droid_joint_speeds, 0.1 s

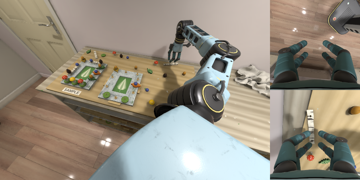R joints 115 96 -111 61 -93 93 7, 308 -703 917, -1 2 -100, -75 66 2, 19, tips 19 -19 130, 19 16 130, -19 16 130, -19 -16 130. L joints 123 105 -108 130 93 -106 66, 311 399 971, 0 0 -100, -78 -63 0, 39, tips 19 27 131, 19 -28 131, -19 -28 131, -19 28 131. Torso joints 651. Base. Head -47 53. Camera 102 -55 1343, 41 -44 -80, -73 -68 0

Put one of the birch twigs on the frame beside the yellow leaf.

[-0.01, 0.00, 0.00, -0.04, 0.01, -0.03, -0.04, 0.74, 0.000, 0.000, 0.000, 0.000, 0.000, 0.000, 0.000, 0.000, 0.000, 0.000, 0.000, 0.000, 0.00, 0.01, 0.00, 0.01, 0.00, 0.00, 0.00, 0.65, 0.000, 0.000, 0.000, 0.000, 0.000, 0.000, 0.000, 0.000, 0.000, 0.000, 0.000, 0.000, 0.000, 0.000, 0.000, 0.00, 0.00, 0.00]
